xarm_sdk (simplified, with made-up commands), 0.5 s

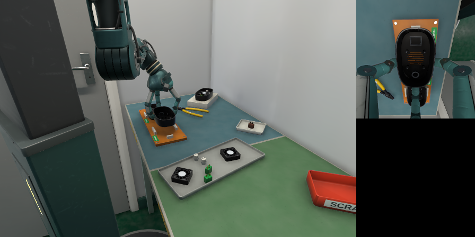R 306 111 884, 0 0 -100, -51 86 0, 80, tips 0 -50 152, 43 25 152, -38 22 152. Base. Camera -208 -451 1210, 66 61 -43, 66 -75 -4
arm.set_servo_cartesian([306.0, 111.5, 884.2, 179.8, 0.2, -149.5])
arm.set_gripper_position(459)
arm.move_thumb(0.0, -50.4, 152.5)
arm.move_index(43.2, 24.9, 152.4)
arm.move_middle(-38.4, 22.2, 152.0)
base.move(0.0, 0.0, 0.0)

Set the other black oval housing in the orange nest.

arm.set_servo_cartesian([305.3, 112.1, 873.7, 180.0, 0.3, -148.7])
arm.set_gripper_position(372)
arm.move_thumb(0.0, -39.0, 151.3)
arm.move_index(32.2, 13.9, 150.4)
arm.move_middle(-33.4, 20.2, 151.0)
base.move(-0.2, 0.0, 0.0)
